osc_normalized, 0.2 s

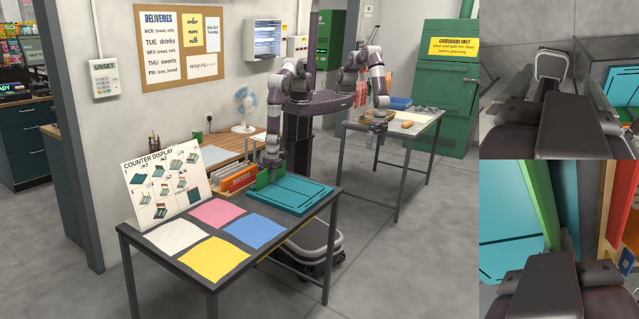R 186 -489 48, -1 0 -100, -96 -26 1, 10. L 458 -26 224, 0 0 -100, 0 -100 0, 94. Base. Camera 1468 -1557 832, -77 52 -37, 56 83 -1

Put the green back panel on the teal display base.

[0.000, 0.003, 0.001, 0.002, -0.001, -0.006, 0.54, -0.001, 0.002, 0.000, 0.000, 0.000, 0.000, -1.00, 0.000, 0.000, 0.000]
